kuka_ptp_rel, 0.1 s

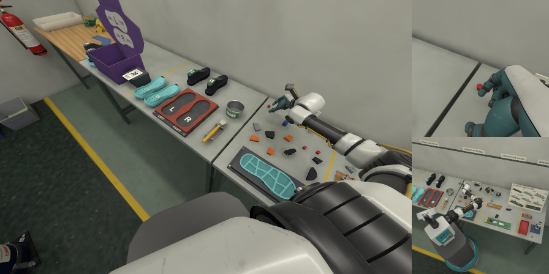R joints -12 71 93 42 -34 82, 485 -582 79, 42 31 -85, 62 -79 3, 30, tips 15 16 124, 15 77 126, 7 43 74, -9 40 66, -21 39 59. Torso joints 332. Base. Camera 82 -32 601, 53 -21 -82, -35 -94 1

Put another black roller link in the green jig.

PTP_REL {A1 -1.61, A2 0.69, A3 0.19, A4 -4.93, A5 -2.74, A6 8.87}
GRIP(29.6)
